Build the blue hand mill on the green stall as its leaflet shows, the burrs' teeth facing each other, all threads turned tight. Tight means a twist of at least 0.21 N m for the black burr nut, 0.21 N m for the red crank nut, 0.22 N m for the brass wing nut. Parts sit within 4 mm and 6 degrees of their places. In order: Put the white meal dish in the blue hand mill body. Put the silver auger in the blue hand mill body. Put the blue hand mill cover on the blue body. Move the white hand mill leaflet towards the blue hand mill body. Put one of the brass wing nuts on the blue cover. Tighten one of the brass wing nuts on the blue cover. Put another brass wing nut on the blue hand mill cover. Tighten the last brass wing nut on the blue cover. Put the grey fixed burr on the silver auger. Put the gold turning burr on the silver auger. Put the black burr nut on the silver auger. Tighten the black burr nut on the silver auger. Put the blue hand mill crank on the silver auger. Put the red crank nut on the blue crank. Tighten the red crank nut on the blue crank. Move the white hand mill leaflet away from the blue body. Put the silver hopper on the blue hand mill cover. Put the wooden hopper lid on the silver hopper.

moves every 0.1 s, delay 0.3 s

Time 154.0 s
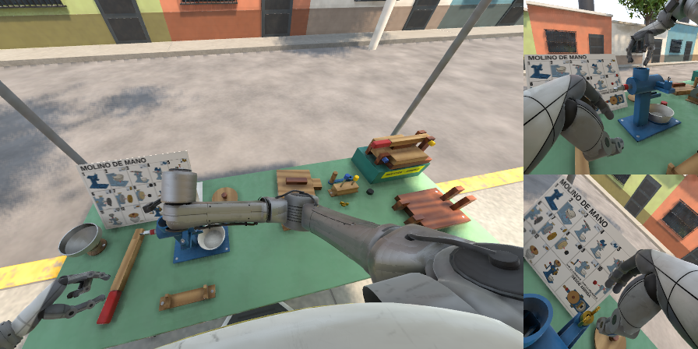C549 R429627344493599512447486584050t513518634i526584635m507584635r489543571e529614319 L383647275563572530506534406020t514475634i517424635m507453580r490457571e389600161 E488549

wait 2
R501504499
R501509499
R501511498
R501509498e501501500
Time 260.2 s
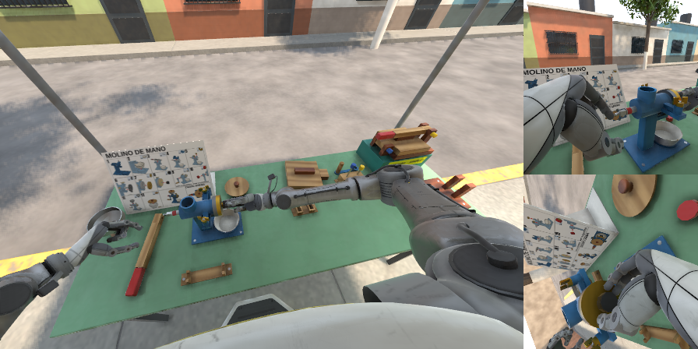C549 R466645345409482462461570560039t514523634i526578635m507579635r489543571e595593329 L399635308563572530506534406020t514475634i517424635m507453580r490457571e375605182 E488549

R502497499556500513500
R501497498556500513500
R501498498556501513500
R501498496556500513500e481514498
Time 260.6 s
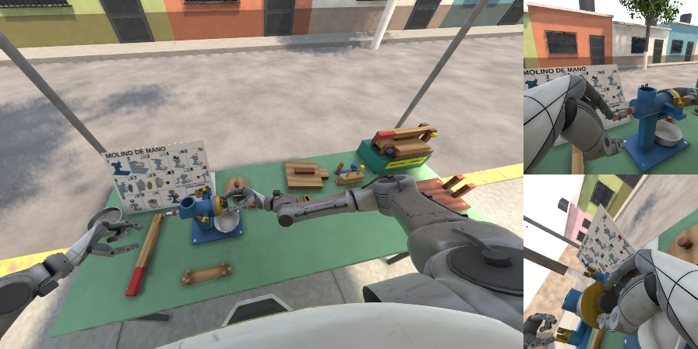C549 R466645345411502454454496589039t514523634i526578635m507579635r489543571e593603324 L399635308562572530506535406020t514475634i517424635m507453580r490457571e375605182 E488549

R501498496556500513500e479510502
R501498497557500513500e479507503
R501499497557499513500
R501499496556499512500
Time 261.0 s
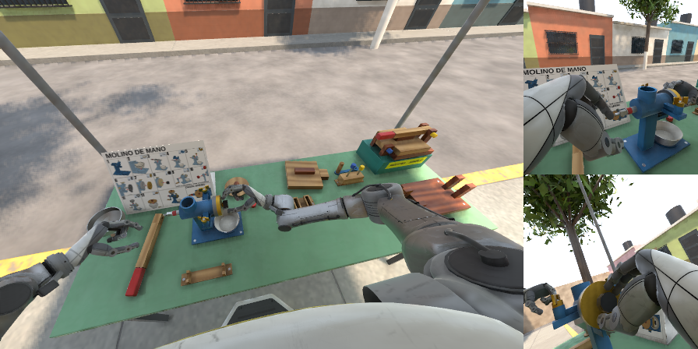C549 R466645344409521465461425554039t514523634i526578635m507579635r489543571e587608322 L399635308563572530506534406020t514475634i517424635m507453580r490457571e375605182 E488549

R501500496556499512500
R501500497556499512500e487496508
R502500497556499512500
R501501498557499512500
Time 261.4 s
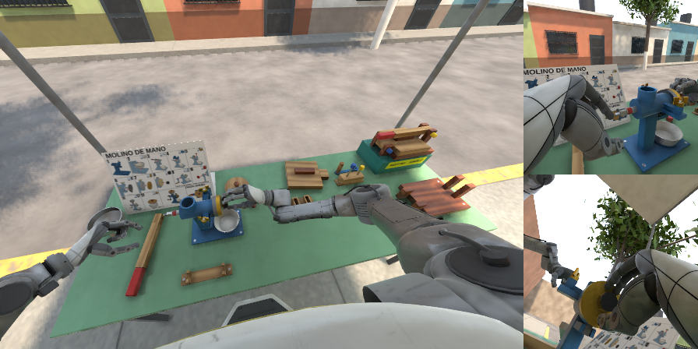C549 R466645344404525488479407469039t514523634i526578635m507579635r489543571e581610323 L399635308563572530506534406020t514475634i517424635m507453580r490457571e375605182 E488549

R501501498557499512500
R501502499555499511500e504490507
R502501499548499509500
R502501500537499507500
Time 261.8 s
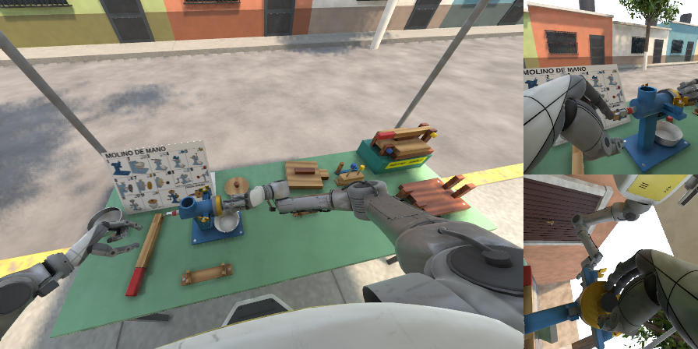C549 R466645344401513503491449415039t514523634i526578635m507579635r489543571e580608326 L399635308563572530506534406020t514475634i517424635m507453580r490457571e375605182 E488549

R501500500521500504500
hold
hold
Rt500501500i500501500
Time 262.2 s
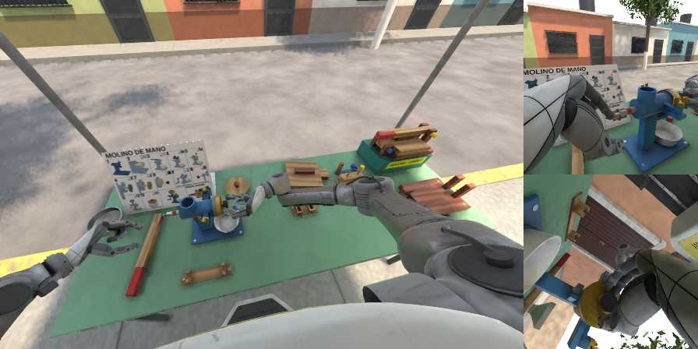C549 R466646344400500506494500400039t514523634i526578635m507579635r489543571e583605327 L399635308563572530506534406020t514475634i517424635m507453580r490457571e375605182 E488549

Rt501504500i500497500m500497500
Rt501505500i500496500m500495500
Rt501505500
Rt501504500i500496500m500495500
Rt500501500i500496500m500495500
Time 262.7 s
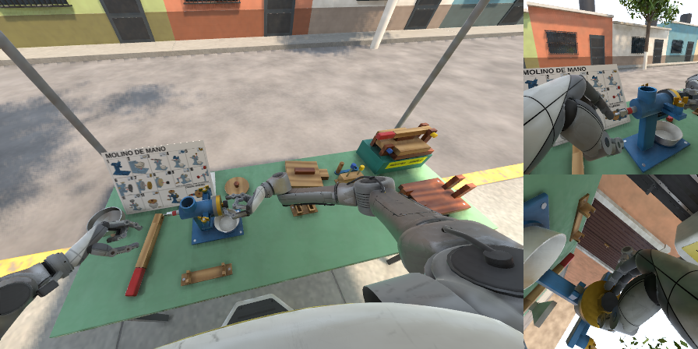C549 R466646344400500506494500400033t515526634i526576635m507576635r489543571e583605327 L399635308563572530506534406020t514475634i517424635m507453580r490457571e375605182 E488549

Rt500499500i500496500m499500500
Rt501508499i500498500m500497499
Rt502520494i499494498m500492497r500501497
Rt503525492i498491497m500489496r500500497
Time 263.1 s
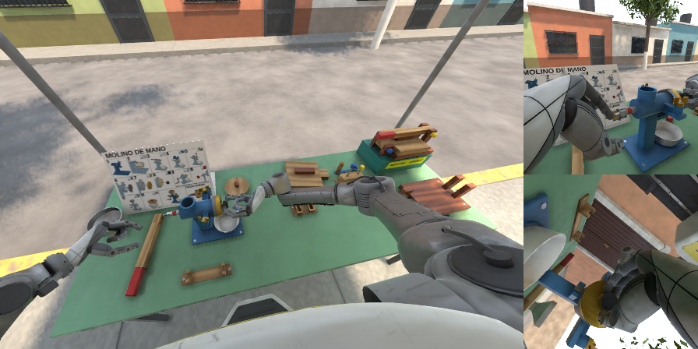C549 R466646344400500506494500400029t515528634i526572635m507573635r489543571e583605327 L399635308563572530506534406020t514475634i517424635m507453580r490457571e375605182 E488549

Rt501517495i499493498m499492497r500500497
R501498498489500498500t501514496i499494498m499493497r500500497
R501498498473500495500t501514497m500494498r500500497
R501497499458500492500t501515496r500500497e489504500
R501497500449500490500t501517495i499494498m500494498r500501497
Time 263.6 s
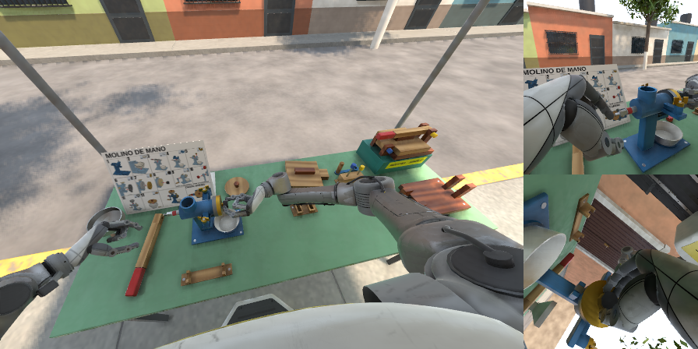C549 R466645344400502506494494400025t515530634i526572635m506571634r489544567e583605327 L399635308563572530506534406020t514475634i517424635m507453580r490457571e375605182 E488549

R501497500445500488500t501519494i499493498m500493498r500501497
R501497500443500488500t501519494r500501497
R501498501443501489500t501519495r500501498
R501498501443501489500t501519495r500501498e506505494
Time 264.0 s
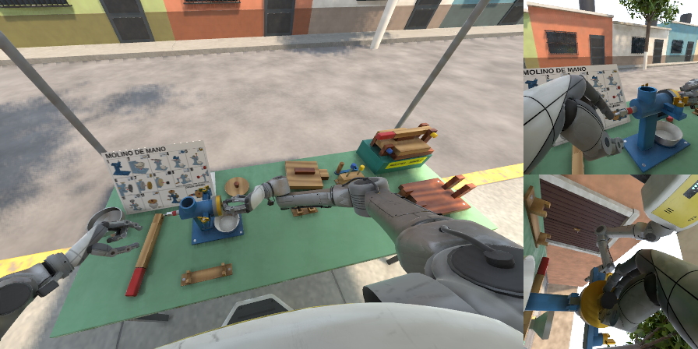C549 R466646344401516500490441420025t515530634i526572634m507571634r489544564e579608326 L399635308563572530506534406020t514475634i517424635m507453580r490457571e375605182 E488549

R501498501443501488500t501518495r500501499
R500499501443501488500t501518495r500501499
R501500501443501488500t501517495i499493499m500494498
R501500502444501488500t501517495i499494499e518494497
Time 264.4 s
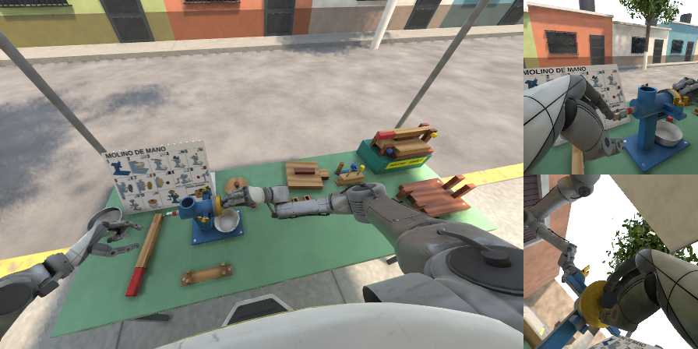C549 R466645344405526481476404489025t515530634i526572634m507571635r489546561e581610324 L399635308563572530506534406020t514475634i517424635m507453580r490457571e375605182 E488549

R501500502444501488500t501516495m500495498
R501501501443501488500t501516495
R501501501444500488500t501515496i499495499e517487503
R501501500444500488500t501515496m500496499
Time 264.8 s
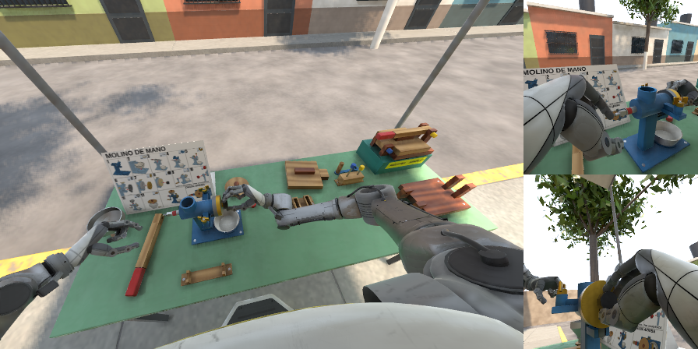C549 R465646344409518462460432561025t515530634i526572635m507571635r489547560e588608322 L399635308563572530506534406020t514475634i517424635m507453580r490457571e375605182 E488549

R501502500444500487500t501515496e513484506
R501502500445500487500t501516496
R501501499445499487500t501515496e505478513
R501501498445499488500t501515496
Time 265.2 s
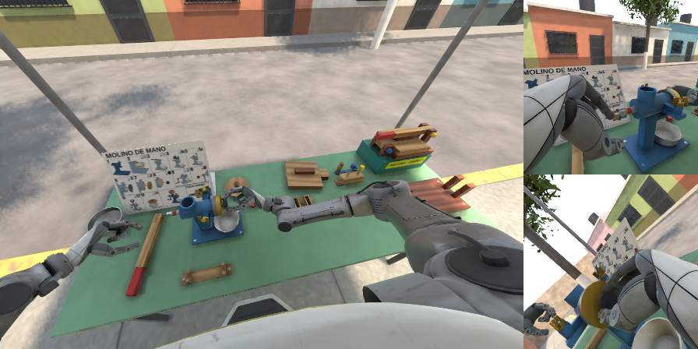C549 R465646344411497455455507589025t515530634i526572635m507571635r489547560e594603323 L399635308563572530506534406020t514475634i517424635m507453580r490457571e375605182 E488549

R501501498445499488500t501514496
R501501498444499487500t501514496e498488509
R501500498444499487500t501514496
R501500498445499488500t501514496m499497499
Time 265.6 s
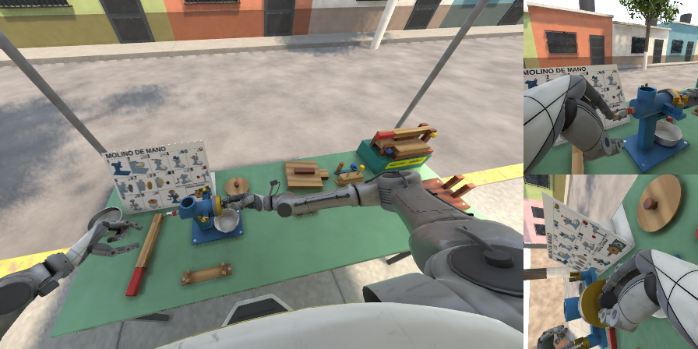C549 R465646344409478465462576552025t515530634i526572635m507571635r489547560e596596327 L399635308563572530506534406020t514475634i517424635m507453580r490457571e375605182 E488549

R501500498445499488500t501514496
R501499498444499488500t501515496
R501498499449499490500t501515496m500497499
R501499499457499492500t501515496e485511500
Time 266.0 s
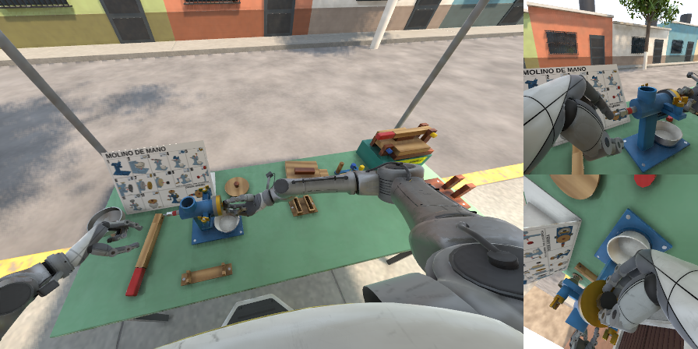C549 R466646344404474486478595477025t515530634i526571635m507570635r489547560e594593330 L399635308563572530506534406020t514475634i517424635m507453580r490457571e375605182 E488549

R501499499472499495500t501515496
R501500500488499498500t501515496
Rt500515496
Rt500510498i499497499m500499500
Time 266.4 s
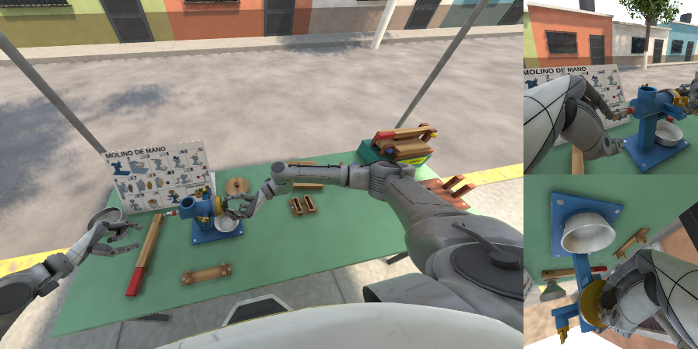C549 R466646344401484501490560420025t515530634i526572635m506570635r489547560e589595331 L399635308563572530506534406020t514475634i517424635m507453580r490457571e375605182 E488549

Rt500511497i499496499 Lt500501500i500499500
Rt500505499i500498500 L504496505t499504500i499495500
Rt500501500i500499500m500499500 L508492515500499501500t499508500i500492500
Rt500499500i500501500m500501500 L519489523499499503500t499510500i500490500
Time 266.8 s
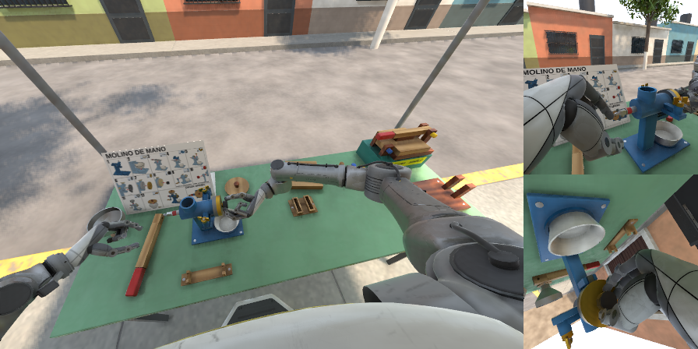C549 R465646344401485501491556417025t515530634i526572635m506571635r489547560e588596331 L399635308563572530506534406020t514475634i517424635m507453580r490457571e375605182 E488549

L533488527498498504500t498511500i500489500e508528530
Ri500502500m500502500 L544484528497497506500t498511500i500489500e520541538
Rt500499500i500502500m500502500 L547480528496496507500t498511500i500489500e526545546
Rt499495500i500505500m500505500r500499501 L547477529496495509500t498511500i500489500
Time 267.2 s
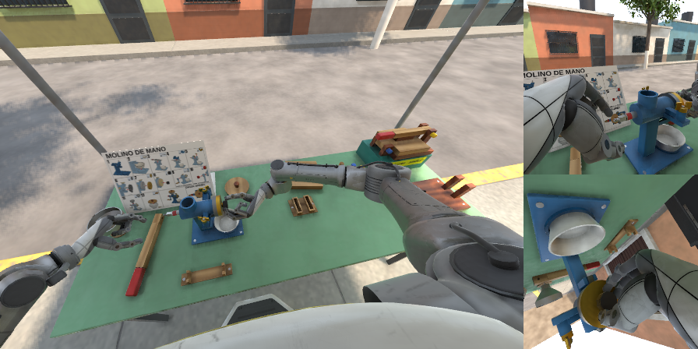C549 R466646344401485501491556417028t515528634i526573635m506571635r489547560e588596331 L404632315561574530506533406033t513483634i516415635m507453580r490457571e375611191 E488549

Ri500504500m500505500r500498505 L546477530496494510500t498510500i500490500
Rr500499506 L545477530494493512500i500493500
Rt500499500r500499506 L546478529493493514500
R501500499511500502500r500499506 L549483528492492516500
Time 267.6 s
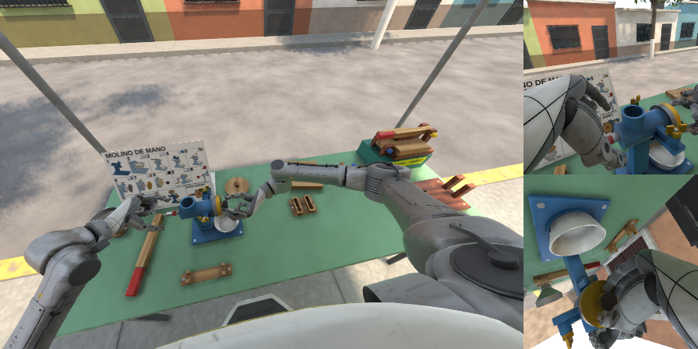C549 R465646344401485501491556417035t514525634i526577635m506575635r489546561e588596331 L423625327551582528508528404054t511497634i516400635m507453580r490457571e386628213 E488549

R501501500527500506500r500499505 L552493525491491518500
R501501500542500509500 L551507518489490520500
R500500500551500510500 L548522509488489522500
R500499501556501511500 L535531501491491518500
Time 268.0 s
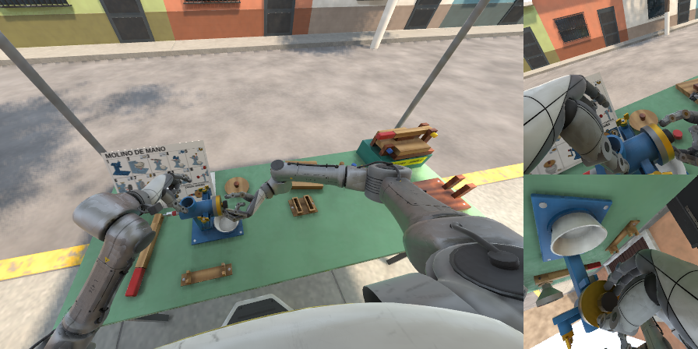C549 R466646344402483499490564424039t514523634i526578635m506578635r489544569e590596330 L442618339530592524515520403062t510502634i516395635m507453580r490457571e398633250 E488549

R499498501557501512500e511501494 L519534497494494512500
R498498501557501512500 L506532496496497506500
R498498501557501512500 L500527498
R498497500556501512500e494489510 L498518499
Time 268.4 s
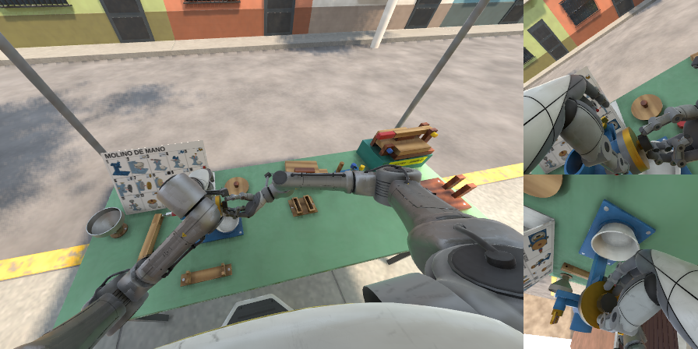C549 R465646344406474479474596497039t514523634i526578635m506578635r489544571e595596327 L458629342500599512525511404062t510502634i516395635m507453580r490457571e411634265 E488549

R499496500556501512500e492497506
R500498502556501512500e496517491
R500498499556500512500
R500496498557501513500 L501499498
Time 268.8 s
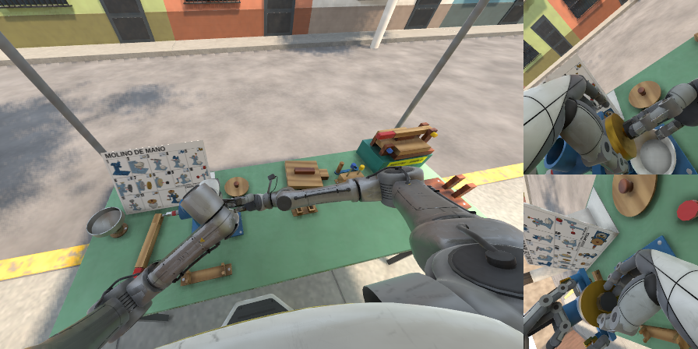C549 R465645344410484460459562567039t514523634i526578635m506578635r489544571e595594329 L458637342498599510526510404062t510502634i516395635m507453580r490457571e411635261 E488549

R500496498556501513500
R500498498556500513500e483516496
R499498497556500513500
R499498497556500513500e480511499
